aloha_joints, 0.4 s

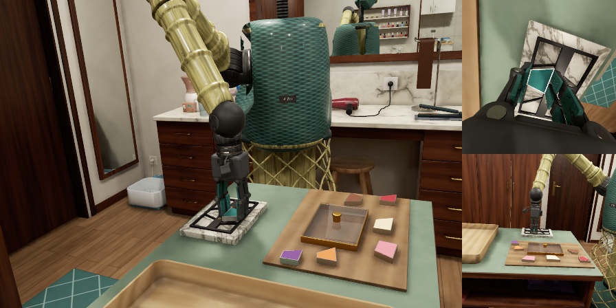R joints 130 19 21 109 -51 -37 66, 689 -181 52, 0 0 -100, -37 -93 0, 38. Torso joints 605. Base. Camera 1571 -104 464, -95 -8 -29, -6 100 -7
[2.265, 0.328, 0.362, 1.900, -0.886, -0.644, 1.157, 0.34, 0.605, 0.000, 0.000, 0.000]

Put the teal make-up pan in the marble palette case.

[2.250, 0.321, 0.358, 1.895, -0.890, -0.630, 1.159, 0.20, 0.604, 0.000, 0.000, 0.000]
